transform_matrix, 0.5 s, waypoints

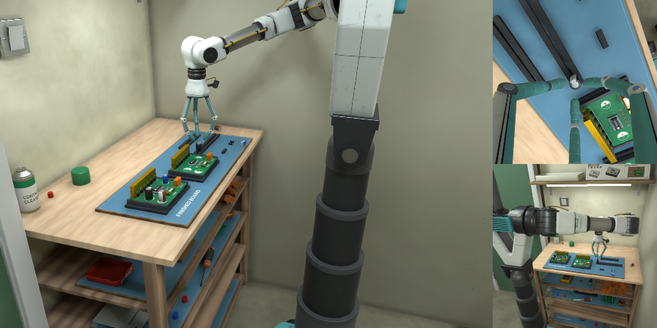R 506 -361 75, 0 -1 -100, -51 86 0, 31, tips 0 -22 199, 19 11 199, -19 11 199. Base. Camera 17 828 567, 23 -88 -42, -96 -27 3
matrix: -0.861 -0.509 -0.001 0.506 -0.509 0.861 -0.005 -0.361 0.004 -0.004 -1.000 0.075; gripper: 0.031; thumb: 0.000 -0.022 0.199; index: 0.019 0.011 0.199; middle: -0.019 0.011 0.199
base: 0.000 0.000 0.000

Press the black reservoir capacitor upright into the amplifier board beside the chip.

matrix: -0.857 -0.516 -0.003 0.505 -0.516 0.857 -0.004 -0.360 0.005 -0.001 -1.000 0.049; index: 0.019 0.011 0.200
